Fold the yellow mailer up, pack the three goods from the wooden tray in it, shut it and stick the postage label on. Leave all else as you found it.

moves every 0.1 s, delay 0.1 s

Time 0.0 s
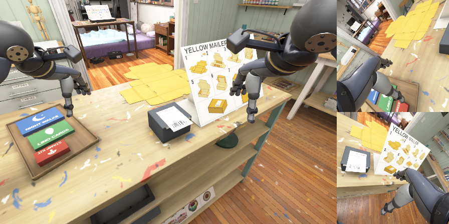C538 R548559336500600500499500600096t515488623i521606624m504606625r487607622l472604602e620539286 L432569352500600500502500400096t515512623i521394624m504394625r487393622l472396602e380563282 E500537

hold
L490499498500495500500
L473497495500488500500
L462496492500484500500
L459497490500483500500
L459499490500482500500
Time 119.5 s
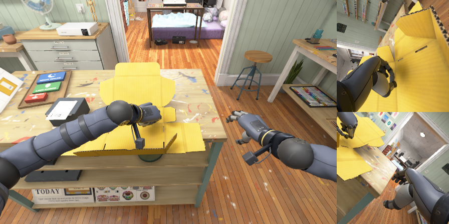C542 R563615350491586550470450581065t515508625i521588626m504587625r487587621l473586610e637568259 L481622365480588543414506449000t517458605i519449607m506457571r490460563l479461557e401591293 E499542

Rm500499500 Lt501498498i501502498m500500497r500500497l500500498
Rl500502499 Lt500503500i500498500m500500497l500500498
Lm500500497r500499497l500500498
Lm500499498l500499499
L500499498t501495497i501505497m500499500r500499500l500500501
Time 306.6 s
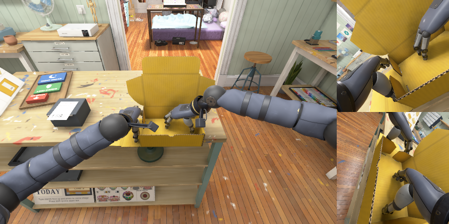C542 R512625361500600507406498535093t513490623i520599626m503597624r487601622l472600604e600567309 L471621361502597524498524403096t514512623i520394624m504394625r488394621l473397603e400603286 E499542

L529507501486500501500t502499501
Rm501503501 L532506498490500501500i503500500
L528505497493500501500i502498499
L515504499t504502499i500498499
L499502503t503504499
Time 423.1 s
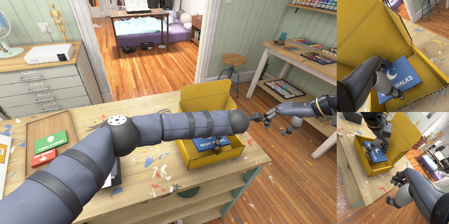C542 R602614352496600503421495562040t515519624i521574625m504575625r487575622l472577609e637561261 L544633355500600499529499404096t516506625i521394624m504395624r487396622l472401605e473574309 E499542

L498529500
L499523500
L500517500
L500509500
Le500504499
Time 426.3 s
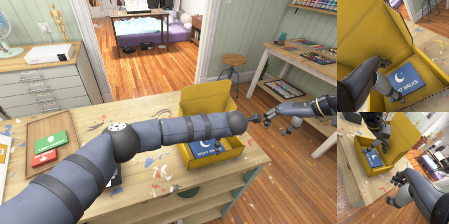C542 R602614352496600503421495562040t515519624i521574625m504575625r487575622l472577609e637561261 L543630355500600500529500404096t515513623i521392624m504392624r487392621l472394601e472578308 E499542

L493476469502500492500e472488511
L484484455503500488500e461497511
L475487453503500488500e457499509
L466491459502500490500e455493508
L456496470e452494505
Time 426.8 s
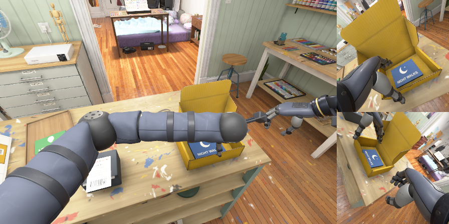C542 R602614352496600503421495562040t515519624i521574625m504575625r487575622l472577609e637561261 L538618340515599505529501404096t516514623i521393624m504392624r487391621l472394601e457574313 E499542

L450499479e450500501
L447501483499500500500e449502497
L446501485e448500494
L444502489499499501500e447500490
L444502496499498501500e445497486
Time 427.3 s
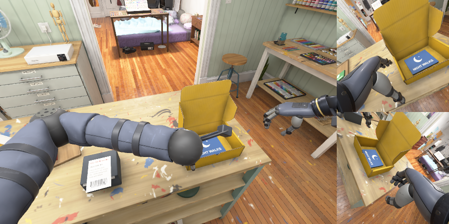C542 R602614352496600503421495562040t515519624i521574625m504575625r487575622l472577609e637561261 L513616327520598507529501404096t516514623i521393624m504392624r487391621l472394601e431572312 E499542

L445502504498498502500
L446502510498497502500t500497501i500502501r500502501l500502501
L447502513499496503500t500493502i500505501m500502500
L447503514499497503500t499498501i500502501m500501500e455491473
L447503515499497502500t499495501i500503501m500502500
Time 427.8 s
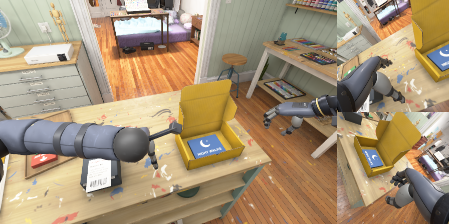C542 R602614352496600503421495562040t515519624i521574625m504575625r487575622l472577609e637561261 L483617329517598506534500406096t516511623i521395624m504392624r487393621l472396602e403570302 E499542

L447502515499496502500t499500500i501500500m500502501r500502500l500501501
L447501515499496503500t500501500m500503501
L447502516499497503500i500499500m500502501e468490467
L448502516499497502500i500499500
L448501515499496502500t500499500i500501500m500502500r500502500l500501501
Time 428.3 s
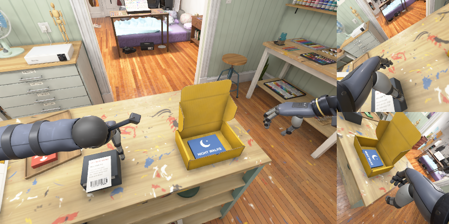C542 R602614352496600503421495562040t515519624i521574625m504575625r487575622l472577609e637561261 L454618337512599505539499408096t515510624i521396625m504395625r487395621l472397603e382566284 E499542

L447502514499496502500
L447502515499496502500i500501500r500501500
L447502515499496503500
L447502515500497503500t500499500i500501500m500502500r500501500l500501501
L447502515500497502500e490494479
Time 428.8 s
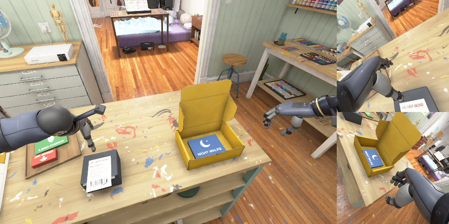C542 R602614352496600503421495562040t515519624i521574625m504575625r487575622l472577609e637561261 L426619345508600503546499411096t515509624i521398625m504397625r487397621l472398604e372564268 E499542

L447502515499496502500e494494486
L448501515499496503500r500501500e496496490
L448502515499496503500t500498500i500502500m500502500r500502500l500499500
L447501515500496502500
L448502515500497502500m500501500
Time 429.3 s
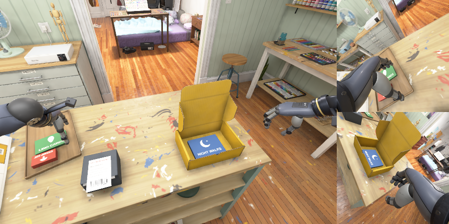C542 R602614352496600503421495562040t515519624i521574625m504575625r487575622l472577609e637561261 L397621352504600501551499414093t515507624i521399625m504399625r487399621l472400605e368561260 E499542

L449502515499497503500
L455505513499497503500
L468509509l500501500
L481518506501499501500t500499500i500501500m500501500r500502500l500501501
L491531503501499501500
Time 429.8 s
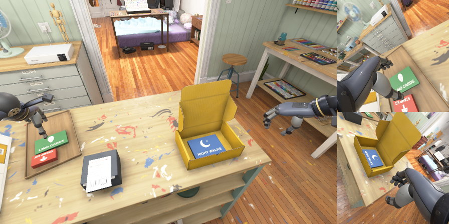C542 R602614352496600503421495562040t515519624i521574625m504575625r487575622l472577609e637561261 L372623359501600499556499417090t515506624i521401625m504401625r487400621l472400605e368562260 E499542

L496533500r500501500l500502501e503507507
L498519500l500501500e502502505
hold
Ll500500501
L501499499
